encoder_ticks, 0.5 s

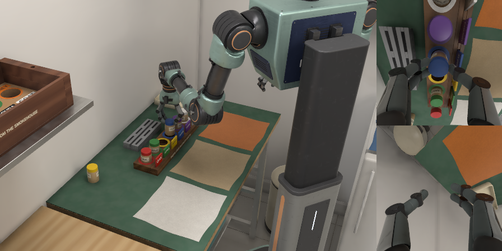R joints 0 -5 109 -2 -90 -97, 486 -209 164, 33 4 -94, -11 99 0, 44, tips 0 -31 146, 12 30 146, -12 30 147. L joints 10 6 88 6 -98 41, 473 278 101, 0 0 -100, -75 -66 0, 32, tips 0 25 145, 12 -24 146, -12 -23 147. Torso joints 901. Base. Camera -1022 882 1106, 77 -35 -54, -41 -91 2
2048,1996,3293,2024,1021,939,44,0,-31,146,12,30,146,-12,30,147,2160,2121,3052,2121,933,2513,32,0,25,145,12,-24,146,-12,-23,147,901,0,0,2048

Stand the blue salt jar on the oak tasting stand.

2048,1997,3293,2025,1021,939,44,0,-30,146,12,30,146,-12,31,147,2161,2123,3046,2123,938,2512,17,0,9,139,12,-12,143,-12,-10,143,901,0,0,2048
